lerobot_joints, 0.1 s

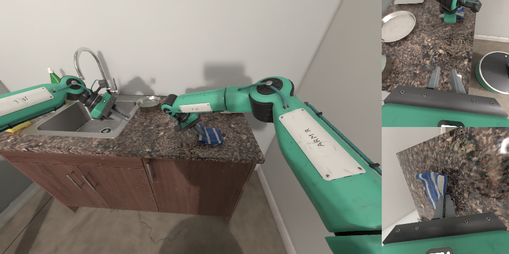R joints 103 2 -118 67 -86 106 60, 667 -91 939, -3 -64 -77, 3 77 -64, 3. L joints 103 54 -100 87 -48 64 -74, 668 248 1042, 12 -67 -73, -98 5 -20, 26. Torso joints 576. Camera 143 -3 1381, 79 -6 -61, -7 -100 0
{"right_j1.pos": 102.8, "right_j2.pos": 2.1, "right_j3.pos": -118.0, "right_j4.pos": 66.6, "right_j5.pos": -85.5, "right_j6.pos": 105.7, "right_j7.pos": 60.3, "right_grip.pos": 3, "left_j1.pos": 102.9, "left_j2.pos": 54.5, "left_j3.pos": -99.9, "left_j4.pos": 86.9, "left_j5.pos": -48.3, "left_j6.pos": 63.7, "left_j7.pos": -73.6, "left_grip.pos": 24, "t1.pos": 576.0}

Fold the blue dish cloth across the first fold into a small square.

{"right_j1.pos": 101.9, "right_j2.pos": 0.5, "right_j3.pos": -118.5, "right_j4.pos": 65.1, "right_j5.pos": -86.1, "right_j6.pos": 105.9, "right_j7.pos": 60.7, "right_grip.pos": 0, "left_j1.pos": 102.9, "left_j2.pos": 54.5, "left_j3.pos": -99.9, "left_j4.pos": 87.0, "left_j5.pos": -48.3, "left_j6.pos": 63.6, "left_j7.pos": -73.6, "left_grip.pos": 24, "t1.pos": 576.1}
